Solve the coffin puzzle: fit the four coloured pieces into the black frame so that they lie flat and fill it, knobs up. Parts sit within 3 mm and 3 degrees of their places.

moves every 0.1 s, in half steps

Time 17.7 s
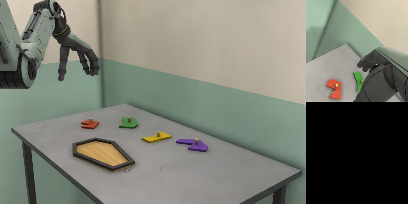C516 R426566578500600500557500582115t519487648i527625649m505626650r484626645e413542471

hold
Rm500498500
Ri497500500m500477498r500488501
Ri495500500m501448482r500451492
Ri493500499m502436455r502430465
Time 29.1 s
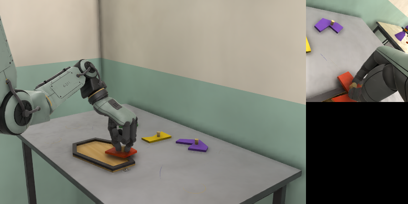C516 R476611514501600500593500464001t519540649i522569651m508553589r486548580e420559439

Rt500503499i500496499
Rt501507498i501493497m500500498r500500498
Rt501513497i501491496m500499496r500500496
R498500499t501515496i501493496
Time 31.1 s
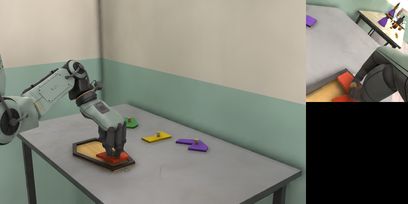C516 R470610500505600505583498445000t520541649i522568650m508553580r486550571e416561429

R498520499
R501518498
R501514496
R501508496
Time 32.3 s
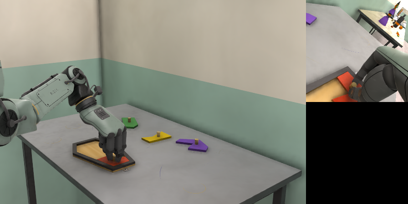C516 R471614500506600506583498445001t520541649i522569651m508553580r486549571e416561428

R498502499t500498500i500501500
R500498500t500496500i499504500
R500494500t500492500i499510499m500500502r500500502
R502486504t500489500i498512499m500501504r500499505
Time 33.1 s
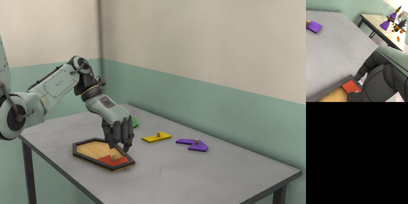C516 R475607507505600504585498447018t520531648i520582650m508554586r487548579e418560436

R549500585497490503500i500499500
R553500589499490502500
R555498590499490502500m500499502
R553498592499488502500
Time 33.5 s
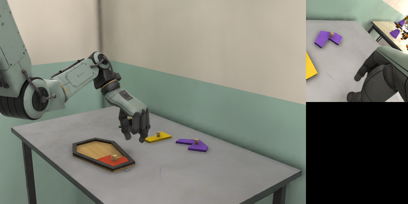C516 R486607526503600502589499454017t520531649i520581650m508553588r486548579e426554455

R553500589499490502500
R551500585499490502500m500500501
R545502577500490500500
R539504569500492500500
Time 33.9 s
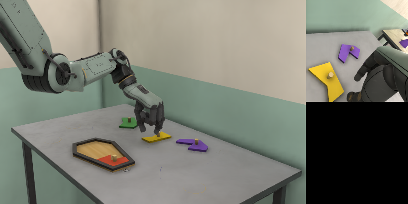C516 R497607545501600500592499461017t520531649i520581650m508553589r486548579e435542473

R534506560500494500500
R529510550500494500500
R522512536
R510506519502498501500
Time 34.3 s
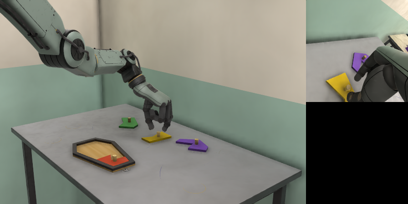C516 R504609556501600499593499464017t520531649i520581650m508553589r486548579e441529487

hold
hold
R500500500
hold
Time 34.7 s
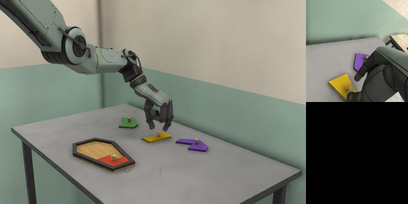C516 R504609556500600499594500465017t520531649i520581650m508553589r486548579e442529487

hold
R500514500t500502500i500497500
R500526500t500504500i501495500
R500526500501498498500t500504500i501495500
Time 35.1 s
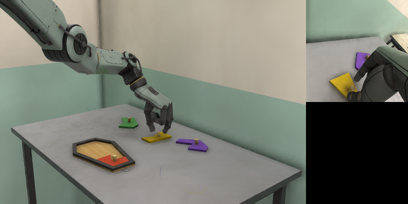C516 R504612557500600499594500465014t520533649i521579650m508553589r486548579e443527489

R500522500t499504500i500494500
R500514500t500504500i500495500
R500504500t500504500i500495500
Rt500504500i501494500
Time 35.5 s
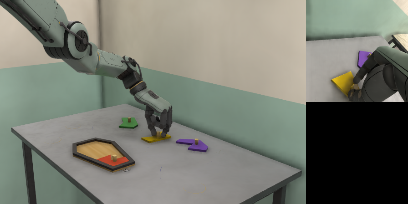C516 R504615557501600500594499465006t520537649i521573650m508553590r486548579e443526490

Rt500499500i501494500
R498506499i501493500
Ri501493500
Rt500502500
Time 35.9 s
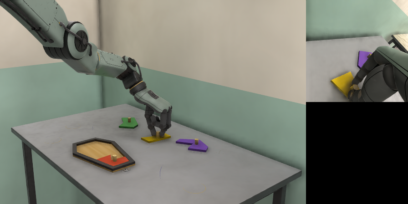C516 R504615557501600500594499465004t519536649i522566651m508553590r486548579e443526490

R498504499t501507499i501496498m500500499r500500499
R498496499t501511497i501493496m500500496r500500497
R498486499t501512497i502491496r500500496
R497474497502496501500m500500496
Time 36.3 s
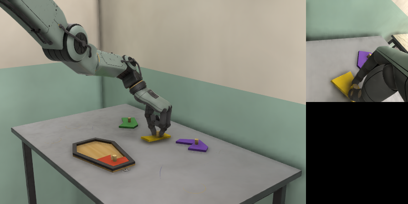C516 R504614557501600500594499465001t520539648i522566650m508553587r486548577e442527488

R492466494502492501500i502489497m500500496r500500497
R491464489500490500500m500500496r500500497
R486468486500486500500i501489496m500500496r500500497
R481474482499480502500m500500496r500501497
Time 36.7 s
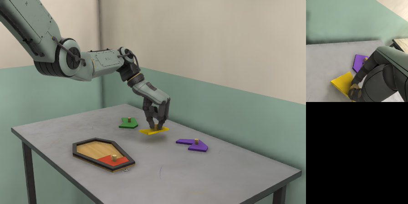C516 R502606555500600501596500473001t519539648i523565651m508553581r487548573e438537480

R477480475499474502500
R472490471500468500500m500500497r500501497
R467500467500464500500
R467502467500464500500m500501497r500501498
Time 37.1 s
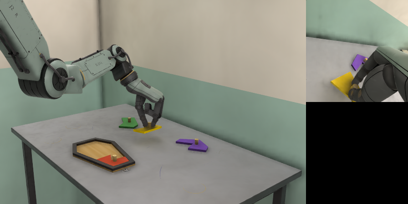C516 R496603548500600500600500496001t519539648i522565650m508553578r486550569e433548466

R470502467500466500500
R470502467500466500500r500502499
R469500469500464500500
R469500469500464500500
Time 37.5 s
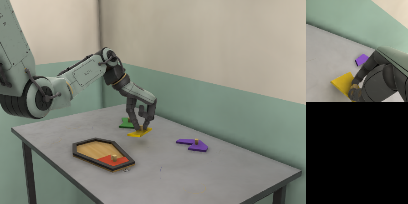C516 R489603541500600500597500523002t519539648i522565650m508554576r486551568e427555451

R470500467500466500500
R470500467500466500500
R469500469500466500500
R469502469499466502500
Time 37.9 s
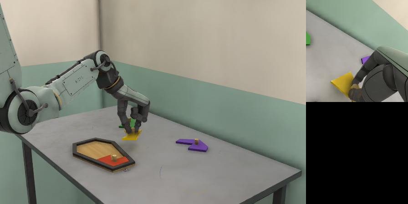C516 R482603534501600500588499548002t519539648i522565650m508554576r486552568e422559438

R469500469499466502500
R470500467502466501500
R470500467502464501500
R469500469500464500500
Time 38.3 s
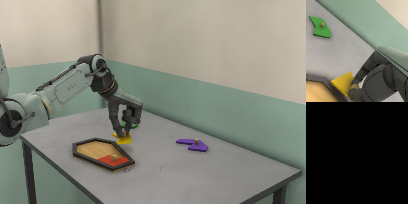C516 R475603527501600500572499570002t519539648i522565650m508554576r486552568e418561427

R470502470500466500500
R472506471499468502500
R475508474499474502500
R480512480500480500500
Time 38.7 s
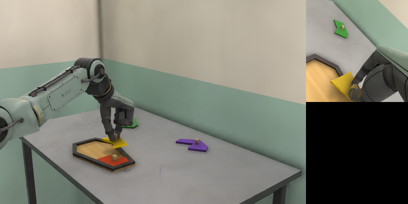C516 R469604521501600500553500585002t519539648i522565650m508554576r486552568e414562420

R487512487502486501500
hold
hold
hold
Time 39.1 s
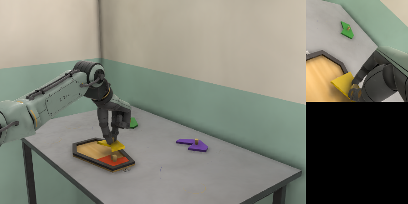C516 R467606519500600501548499588002t519539648i522565650m508554576r486552568e413562418

R500514500502500507500
R502526501505500512500
R502530501505500509500t502511498i501490497r500500499
R500528500
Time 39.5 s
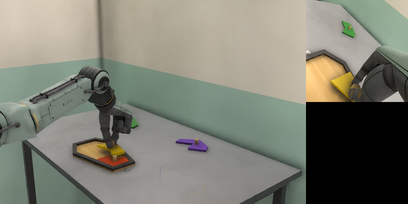C516 R467610520494600503548500588002t519539649i522566650m508554576r486552568e413562418

R501524498
R503516500
R501508498
hold
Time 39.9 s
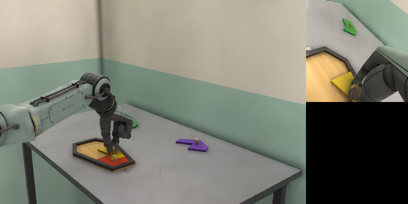C516 R468614520494600504548500588001t520539649i522566651m508554576r486552567e413562418

R500506500
hold
Rt501508497i501493497
Rt500503499i500497499
R500506500t500499500i500501500
R500506500
R500504500t500499500i500502500
R500502500
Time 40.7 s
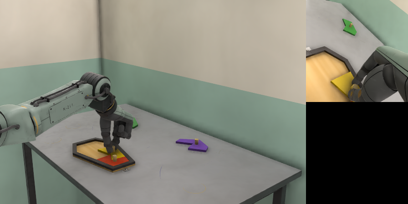C516 R468614520494600504548500588004t519537649i522567650m508554576r486552567e413562418

R500500500t500497500i499504500
R500494500t500494500i498510500m500499503r500499504
R502486501t500491499i498515499m500499505r500498506
R518472507500504500500t500493500m500499509r500499506
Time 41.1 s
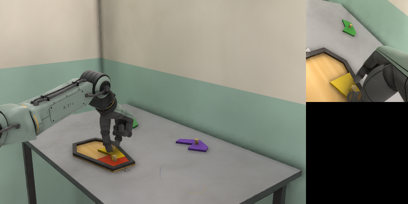C516 R468612520494600504548500588016t519530649i520578650m508553579r487550572e413562418

R538462511499508502500t500497500i499506500m500499508r500499507
R560472516497514500500t500501500m500501505r500499506
R576490522497518497500t500503500i500499501m500500503r500499505
R586498525497522497500m500500503r500499503
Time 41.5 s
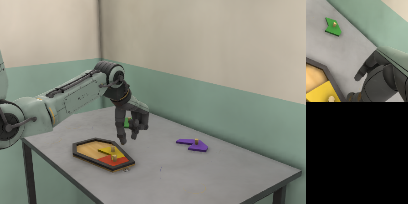C516 R482607524495600503558501582018t519530649i520582650m508552586r487549579e419561426

R592500527497524497500m500500503
R596500526497524497500
R596500526498524496500
R595500527498524496500m500500501
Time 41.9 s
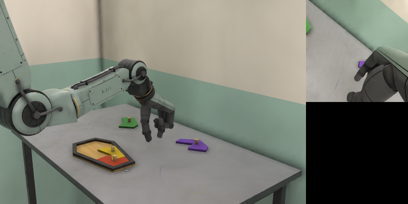C516 R503607530496600501572502570017t519531649i520581651m508553589r487548580e430558438

R595500527498524496500
R595500527498524496500
R595500527498524496500
R589502525498522496500
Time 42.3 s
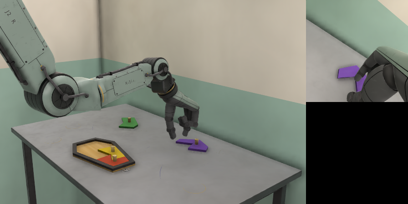C516 R524607536497600500583502556017t519531649i520581651m508552589r487548580e443552450

R580504523498520496500
R564510520500516497500
R545512514500512497500
R523510506
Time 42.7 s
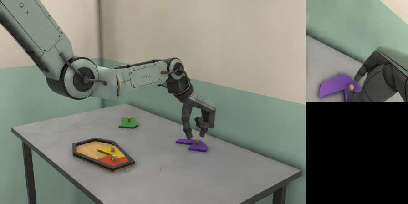C516 R537609539498600499589502546017t519531649i520581651m508552589r487548580e453544459

R506502502500502497500
hold
R499500502501500498500
R500502500
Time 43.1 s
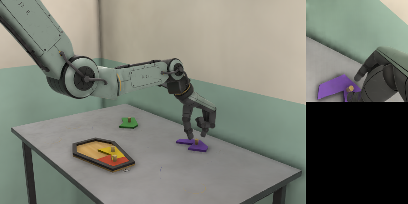C516 R537610539499600499589501546017t519531649i520581651m508552589r487548580e454543460

hold
R500502500t500502500i500496500
R499510502t500505500i501493500
R499522502t500505500i501493500
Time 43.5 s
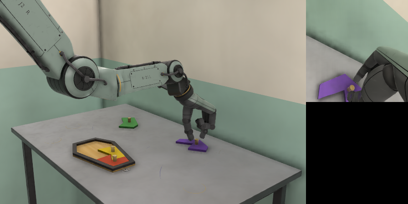C516 R537611539499600500589501546011t519534649i521577651m508552589r487548580e454543460

R500524500501500498500t500505500i501493500
R500520500t500505500i501493500
R500514500t500505500i501493500
Rt500505500i501493500
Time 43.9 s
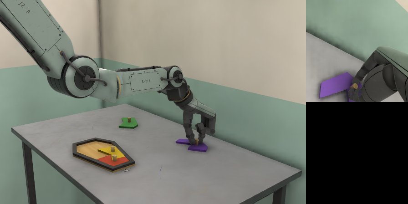C516 R537615540500600500589500546003t520539649i522569651m508552589r487548580e454543460

R498506499t500500499i501493500
Rt500504499i500495498
Rt501508498i501492497m500500497r500500497
Rt501514497i501491496m500499496r500500496
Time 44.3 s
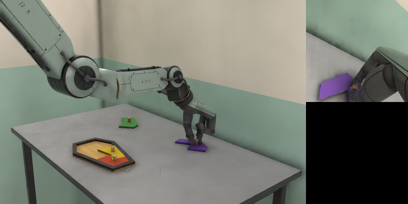C516 R537615540500600501589499546002t519537649i522565651m508552588r487548578e454543460

Rt501513496i501493496
R498504499m500500496r500500496
R498496499m500500496
R496484499t502511497i502491496m500500496r500500497
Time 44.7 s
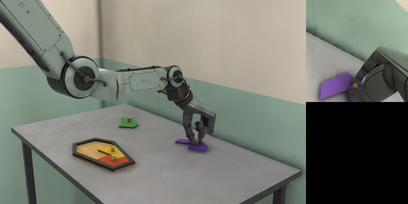C516 R537614539500600500589500546000t519541648i522567650m508552583r487548574e454543460

R480464499498496499500i502489497m500500496r500501497
R460450498498490499500
R437454497500484500500m500500496r500501497
R422466497500478503500
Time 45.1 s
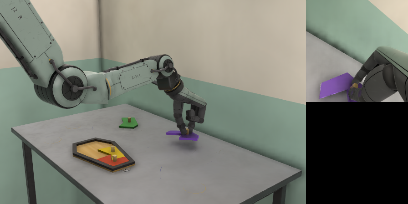C516 R527605539501600500584499554000t519540648i522567651m508552578r487550570e447548456

R409484497499474502500m500501497r500501497
R400496497499474502500
R399502496499474502500
R397500495499472502500m500501499r500502499
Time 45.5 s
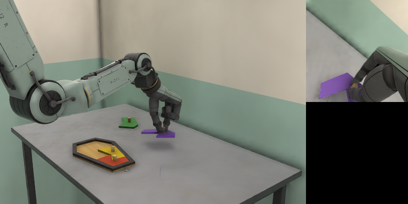C516 R505603538501600500572499569001t519540648i522567651m508553576r487550568e436555447

R397500495500472503500
R399502496500472503500
R399502496500472503500
R399502496500472503500
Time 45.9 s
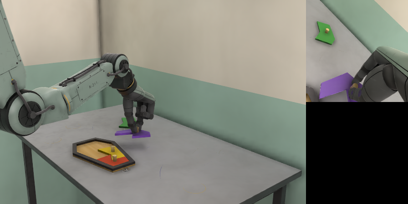C516 R483603537501600500556500583001t520540648i522567651m508554575r487552567e426559438

R399502496499474502500
R399502496500474500500
R404504496502474501500
R413508498500476503500
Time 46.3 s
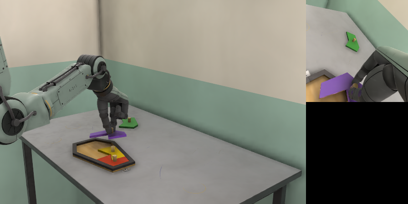C516 R462604536501600500539499592001t520540648i522567651m508554575r487552567e419561430

R432510497500480503500
R450512497500486503500
R474508499
R492504501499498502500
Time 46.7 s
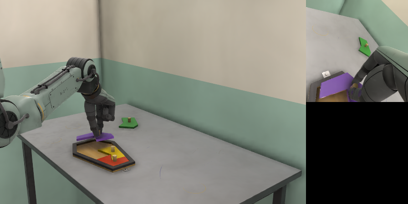C516 R453606536500600500531500595001t520540648i522567651m508554575r487552567e416561427

hold
hold
R501508498503498505500
R503514497506494508500
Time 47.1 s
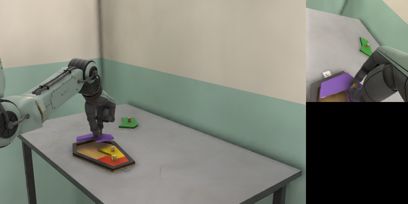C516 R453607536498600501530500596001t520540648i522567651m508554575r487552567e416561427

R503518497506494508500
R503518500506496505500
R502520501
R500518500
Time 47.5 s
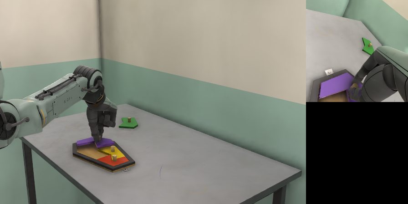C516 R453611536495600504527497596001t520540648i522567651m508554575r487552567e416561425

R500516500
R502514501
R502510501
hold
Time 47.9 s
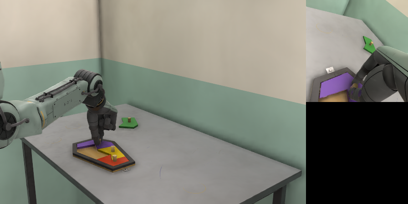C516 R453614536495600504527497596001t520540648i522567651m508554575r487552567e416561425

R500502500
hold
Rt502507498i501492497
R500504500t500503499i500497499
Rt500499500i500501500
hold
R500502500t500499500i500501500
R500500500t500499500i500501500
R500498500t500497500i499504500
R500492500t500493500i499509499m500499503r500498504
